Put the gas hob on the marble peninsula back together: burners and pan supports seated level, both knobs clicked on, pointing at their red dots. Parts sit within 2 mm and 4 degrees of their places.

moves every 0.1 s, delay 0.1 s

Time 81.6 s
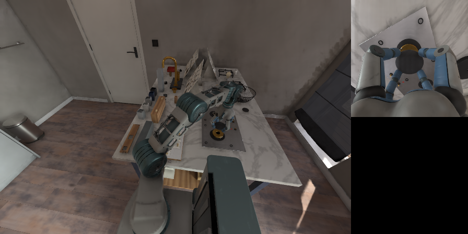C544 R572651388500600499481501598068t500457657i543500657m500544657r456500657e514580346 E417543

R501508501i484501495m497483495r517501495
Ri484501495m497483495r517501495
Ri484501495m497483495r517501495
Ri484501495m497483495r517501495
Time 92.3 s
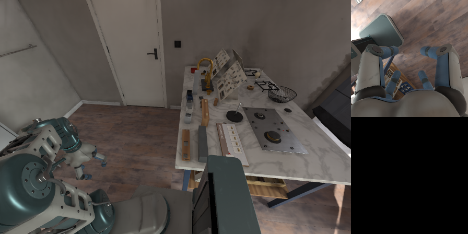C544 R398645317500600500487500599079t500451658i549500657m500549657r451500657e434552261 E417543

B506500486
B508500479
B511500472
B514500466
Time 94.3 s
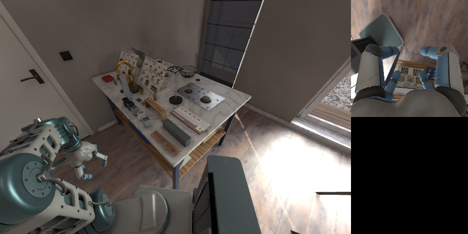C544 R398645317500600500487500599079t500451658i549500657m500549657r451500657e434552261 E417543

B533497423
B532497425
B531497428
B530498431
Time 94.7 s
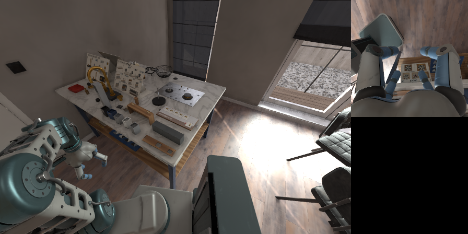C544 R398645317500600500487500599079t500451658i549500657m500549657r451500657e436552259 E417543

B528498435
B526498438
B524498442
B522498448
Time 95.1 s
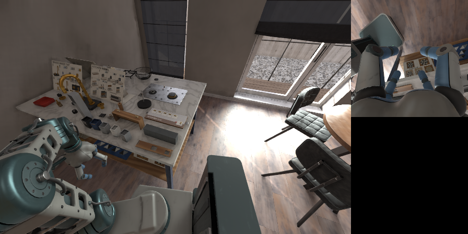C544 R398645317500600500487500599079t500451658i549500657m500549657r451500657e434552261 E417543

B520498453
B518498458
B515499464
B512499470
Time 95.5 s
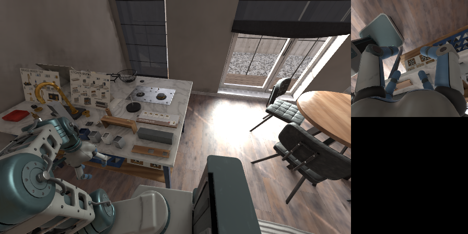C544 R398645317500600500487500599079t500451658i549500657m500549657r451500657e435552261 E417543

B510499476
R500500499 B507499481
B504499488
hold
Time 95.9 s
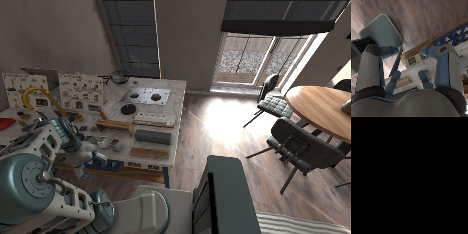C544 R398645317500600500487500599079t500451658i549500657m500549657r451500657e434552261 E417543

hold
hold
B501500500
B506500500
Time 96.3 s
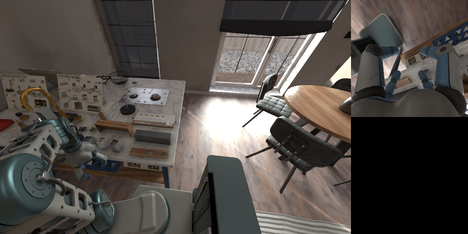C544 R398645317500600500487500599079t500451658i549500657m500549657r451500657e434552261 E417543

B512500500
B517500502
B523500504
B529500505
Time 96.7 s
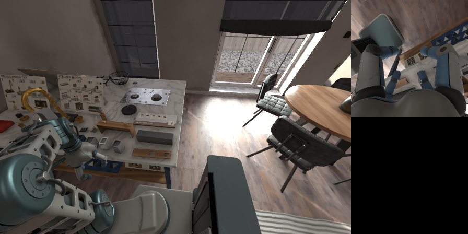C544 R398645317500600500487500599079t500451658i549500657m500549657r451500657e435552261 E417543

B534501505
B539501505
B544501504
B549501503
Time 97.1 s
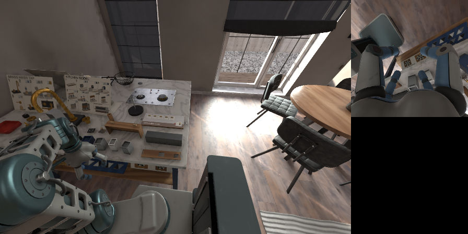C544 R398645317500600500487500599079t500451658i549500657m500549657r451500657e436552261 E417543

B553501502
B557501501
B560501500
B563501500
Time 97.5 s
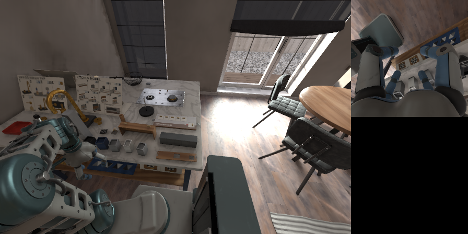C544 R398645317500600500487500599079t500451658i549500657m500549657r451500657e434552261 E417543

B566501499
B568501498
B569501498
B570500498
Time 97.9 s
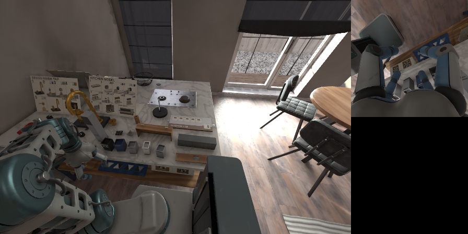C544 R398645317500600500487500599079t500451658i549500657m500549657r451500657e438552260 E417543

B571500497
B571500498
B571500499
B570500499
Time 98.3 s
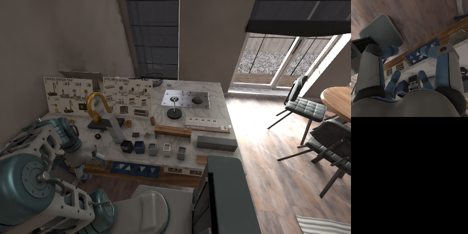C544 R398645317500600500487500599079t500451658i549500657m500549657r451500657e438552260 E417543

B568500499
B566500499
B564500499
B561500499
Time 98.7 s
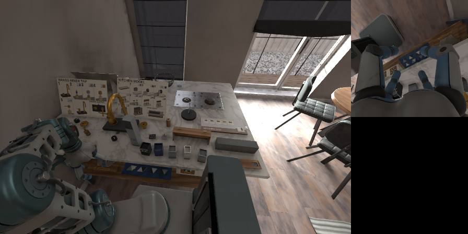C544 R398645317500600500487500599079t500451658i549500657m500549657r451500657e434552261 E417543

B557500499
B554500500
B550500500
B545500500
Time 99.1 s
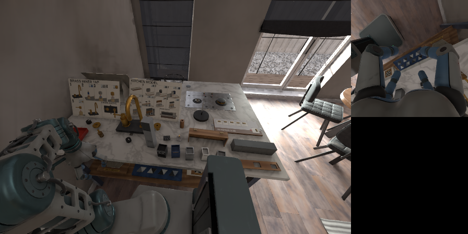C544 R398645317500600500487500599079t500451658i549500657m500549657r451500657e437552261 E417543

B540500499
B535500499
B530500500
B525500500
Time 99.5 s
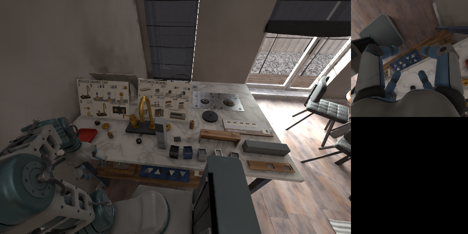C544 R398645317500600500487500599079t500451658i549500657m500549657r451500657e436552261 E417543

B519500500
B513500500
B507500500
hold
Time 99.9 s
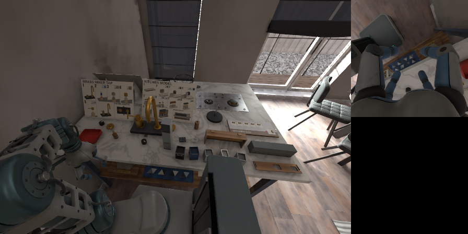C544 R398645317500600500487500599079t500451658i549500657m500549657r451500657e435552261 E417543

hold
R503500504
R507501510
R514502519
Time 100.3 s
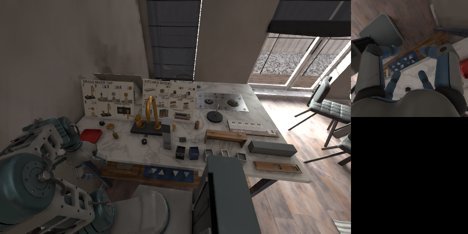C544 R399645318500600500487500599079t500451658i549500657m500549657r451500657e434552261 E417543

R520503528
R526504537
R531505544
R534506547
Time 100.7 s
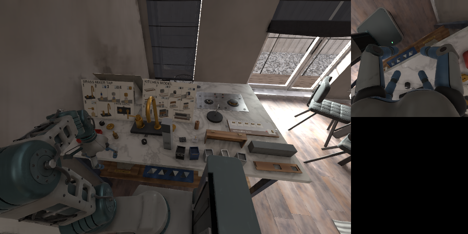C544 R410647334500600500487500599079t500451658i549500657m500549657r451500657e432552272 E417543

R534506548
R534505548
R534505547
R531505543
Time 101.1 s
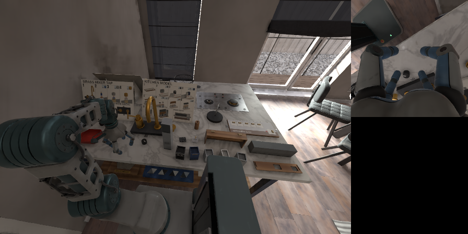C544 R423649352500600499487501599079t500451658i549500657m500549657r451500657e431552286 E417543

R528505539
R523504532
R518505525501499500500
R512511516
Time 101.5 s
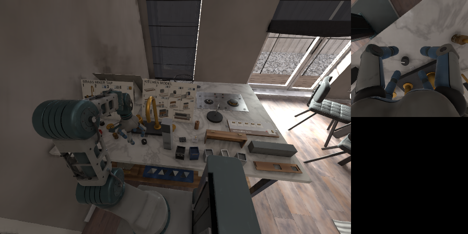C544 R435651369500600499486501599079t500451658i549500657m500549657r451500657e435554305 E417543

R506515509
R502514504
R500510501
hold
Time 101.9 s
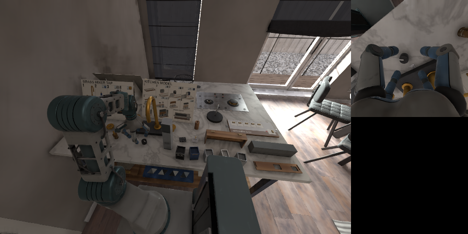C544 R437657372500600500486500599079t500451658i549500657m500549657r451500657e435555309 E417543

hold
hold
hold
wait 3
R503505500
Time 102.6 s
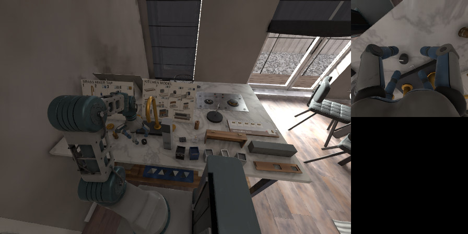C544 R437657372500600500486500599079t500451658i549500657m500549657r451500657e435555310 E417543

R506510501
R509517501
R509523501
R506524501
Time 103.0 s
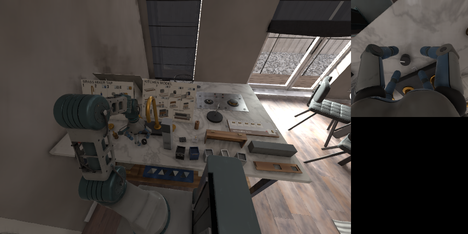C544 R440663372500600500486500599079t500451658i549500657m500549657r451500657e436556312 E417543

R503521501
R501515500
R500509500
hold
